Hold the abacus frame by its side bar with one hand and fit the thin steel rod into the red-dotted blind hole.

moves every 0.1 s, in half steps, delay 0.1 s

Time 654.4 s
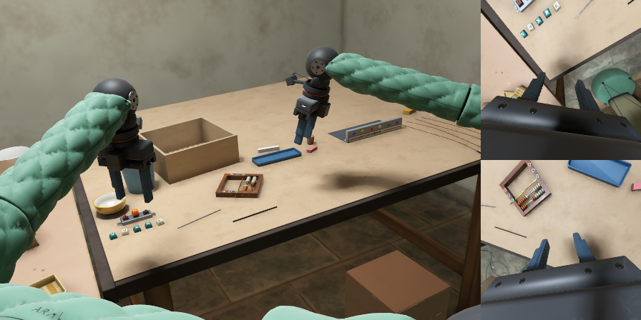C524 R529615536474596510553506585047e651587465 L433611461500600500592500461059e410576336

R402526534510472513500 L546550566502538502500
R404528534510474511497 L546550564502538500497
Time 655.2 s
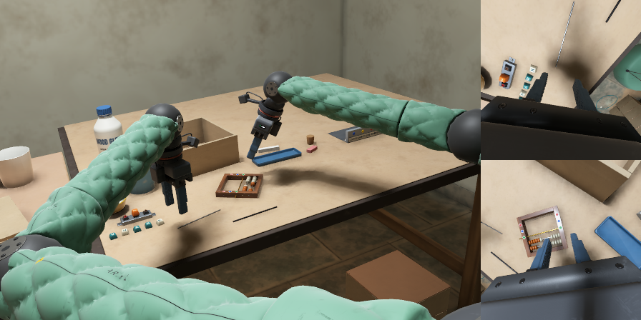C524 R495628549459591509523501597038e616589461 L449633486500600500562500422050e425583360

R486508502 L512510512500508500500
hold
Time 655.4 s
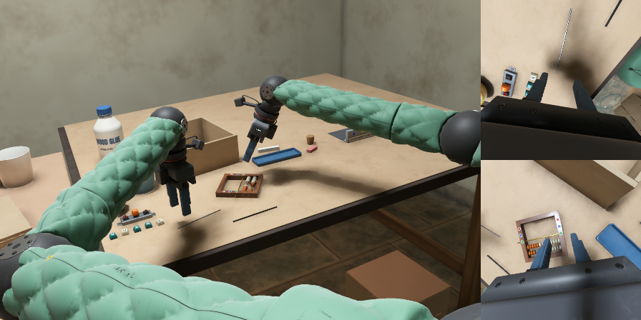C524 R492630550458590508520500598038e611589460 L450635488500600500559500419050e427584362

R502496500500500502500
hold
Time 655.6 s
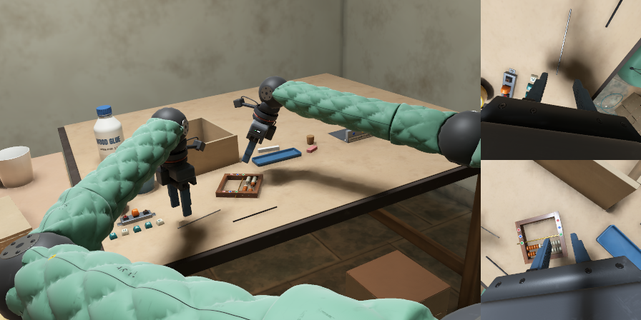C524 R492631550458590509520500598038e611589460 L451635488500600500558500419050e428584363

hold
hold
hold
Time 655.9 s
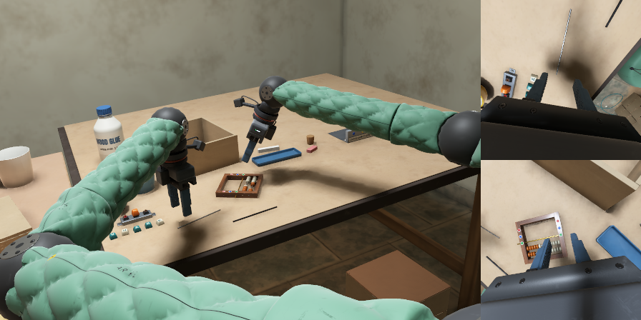C524 R492631550457590509520500598038e610589460 L451635488500600500558500419050e428584363

R504496497 L506494497
hold
hold
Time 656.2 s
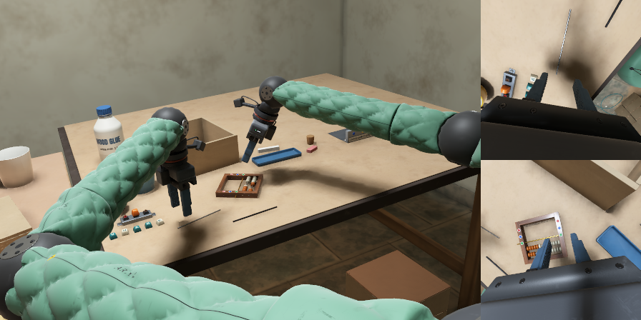C524 R492631550457590509520500598038e610589460 L451635488500600500558500419050e427584363

hold
R498504498500500500497 L498504498500500500492
R492514499500500500493 L494514499500500500476
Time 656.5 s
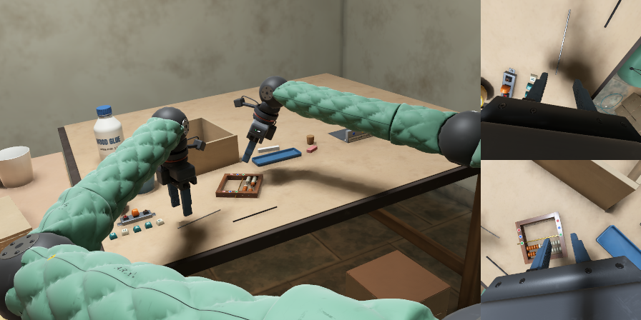C524 R492631550457590509520500598038e611589460 L451635488500600500558500419050e427584362

R484528498 L488528500
R478538499500500500491 L486536498502498500476
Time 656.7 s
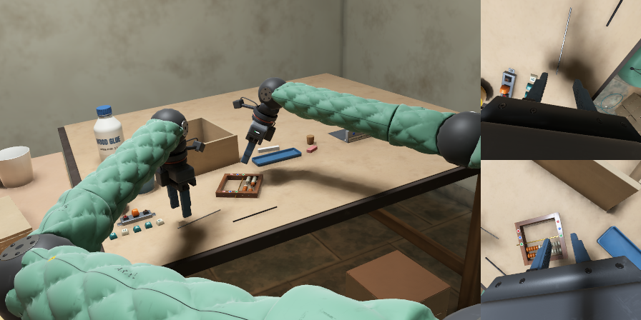C524 R491632550458590509520500598037e609589460 L450636488500600500558500419042e427585362

R478540499 L488536498
R482536501 L490530497
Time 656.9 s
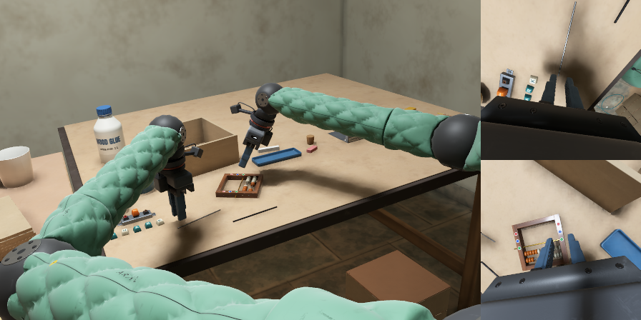C524 R488636551458590508520500598028e605590458 L448640488500600500559500419018e428587362

R486530498 L498524498
R490524497 L502518498
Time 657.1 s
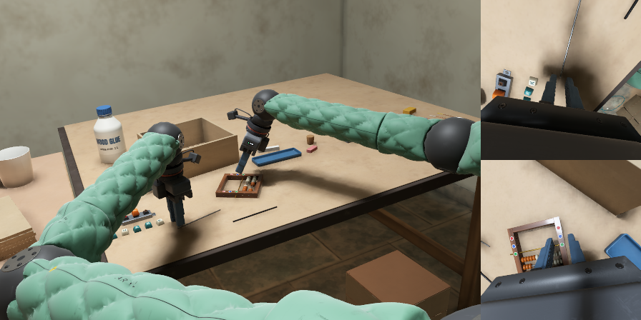C524 R486641551458590508520500598028e601591457 L447644488500600500559500419018e428588361

R494516499 L504512499
R498510498 L502506500
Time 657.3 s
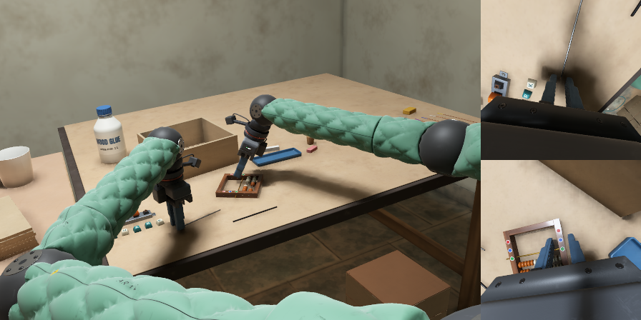C524 R485644551458590508520500598028e599591456 L447647488500600501559500419018e428589361

hold
hold
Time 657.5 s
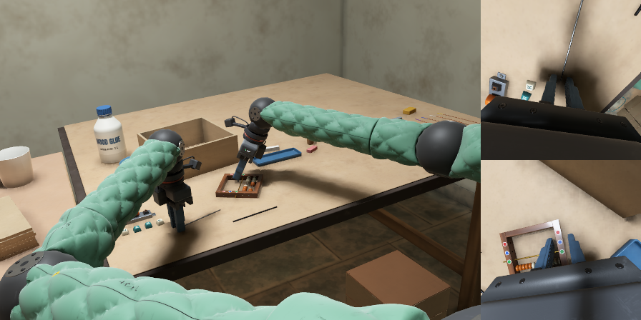C524 R484646551458590508520500598028e597591455 L447648488500600501559500419018e428590361

R504494497500500502472 L502498500500500500482
hold
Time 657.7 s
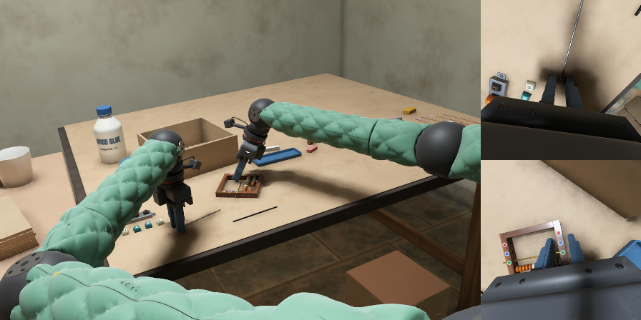C524 R484646551458590508520500598028e597592455 L447648488500600501559500419018e428590361

hold
hold
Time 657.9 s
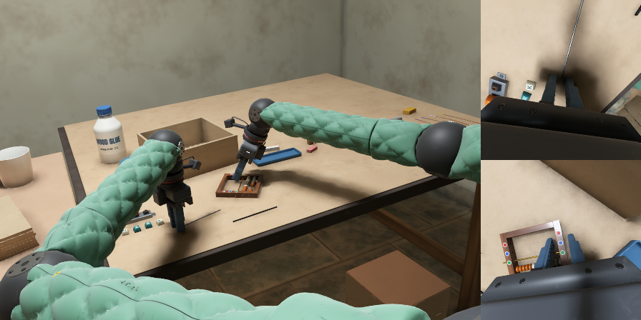C524 R484646551457590508520500598022e597592455 L447648488500600500559500419008e428590361

L502498498
hold
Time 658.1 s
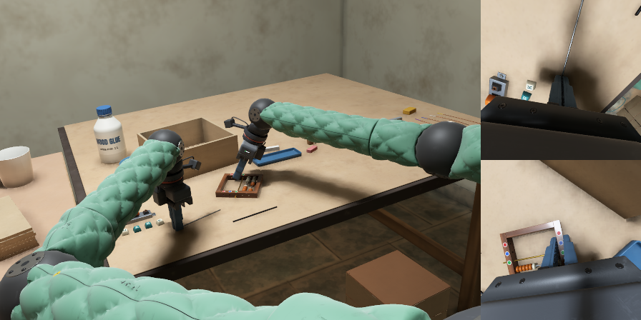C524 R484646551457590508520500598012e597592455 L447648488500600500559500419002e428590361

hold
R503490495 L502492500
R503484495 L502484500
R507476495500504500500e473480496 L504470501500498500500e513488522
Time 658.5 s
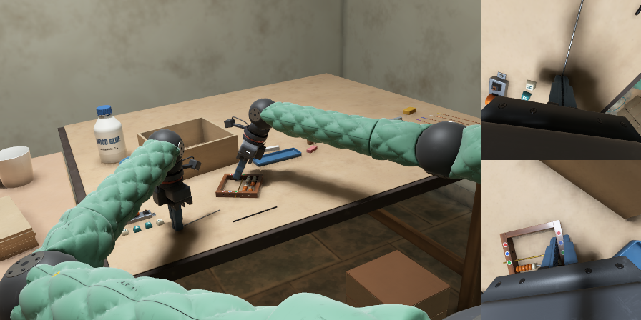C524 R484646551457590508520500598012e597592455 L447648488500600500559500419002e428590361

R511472494500508500500 L505460505500494500500
R517468493500514500500 L504452512500490500500
